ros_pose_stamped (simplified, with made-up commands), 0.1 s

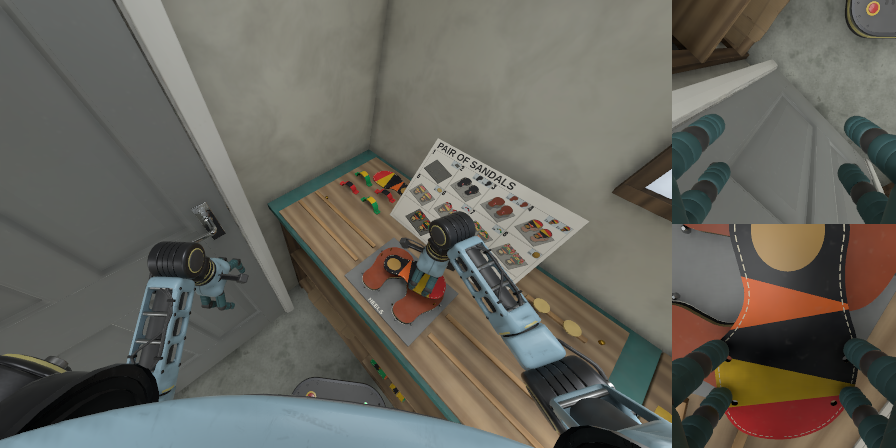R 441 -204 933, -1 -2 -100, 92 -40 0, 73, tips 18 -43 131, 19 46 131, -19 47 131, -19 -45 131. L 342 314 962, 18 0 -98, -98 0 -18, 76, tips 18 47 131, 19 -46 131, -19 -46 131, -19 47 131. Base. Head 6 53. Camera 126 8 1566, 60 7 -80, 11 -99 0
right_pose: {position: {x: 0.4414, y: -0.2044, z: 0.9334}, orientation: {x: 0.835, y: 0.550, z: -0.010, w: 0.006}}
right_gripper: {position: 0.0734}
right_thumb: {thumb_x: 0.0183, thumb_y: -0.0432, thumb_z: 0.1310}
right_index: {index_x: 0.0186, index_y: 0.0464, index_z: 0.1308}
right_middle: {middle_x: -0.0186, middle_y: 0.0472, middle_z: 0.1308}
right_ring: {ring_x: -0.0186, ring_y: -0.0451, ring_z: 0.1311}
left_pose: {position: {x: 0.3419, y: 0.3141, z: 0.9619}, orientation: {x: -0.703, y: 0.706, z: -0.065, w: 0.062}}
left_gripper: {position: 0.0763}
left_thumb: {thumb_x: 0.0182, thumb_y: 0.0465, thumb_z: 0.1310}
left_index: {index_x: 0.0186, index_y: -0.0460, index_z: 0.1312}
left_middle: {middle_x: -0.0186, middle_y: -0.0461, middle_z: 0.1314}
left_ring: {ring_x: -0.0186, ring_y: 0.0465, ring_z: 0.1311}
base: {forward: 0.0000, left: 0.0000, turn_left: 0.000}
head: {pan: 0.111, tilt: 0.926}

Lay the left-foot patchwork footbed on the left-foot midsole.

right_pose: {position: {x: 0.4486, y: -0.1956, z: 0.9339}, orientation: {x: 0.792, y: 0.610, z: -0.006, w: 0.008}}
right_gripper: {position: 0.0584}
right_thumb: {thumb_x: 0.0182, thumb_y: -0.0075, thumb_z: 0.1224}
right_index: {index_x: 0.0186, index_y: -0.0086, index_z: 0.1138}
right_middle: {middle_x: -0.0186, middle_y: -0.0078, middle_z: 0.1138}
right_ring: {ring_x: -0.0186, ring_y: 0.0077, ring_z: 0.1141}
left_pose: {position: {x: 0.3418, y: 0.3141, z: 0.9619}, orientation: {x: -0.703, y: 0.706, z: -0.065, w: 0.062}}
left_gripper: {position: 0.0764}
left_thumb: {thumb_x: 0.0182, thumb_y: 0.0463, thumb_z: 0.1310}
left_index: {index_x: 0.0186, index_y: -0.0461, index_z: 0.1313}
left_middle: {middle_x: -0.0186, middle_y: -0.0457, middle_z: 0.1314}
left_ring: {ring_x: -0.0186, ring_y: 0.0464, ring_z: 0.1311}
base: {forward: 0.0000, left: -0.0001, turn_left: 0.001}
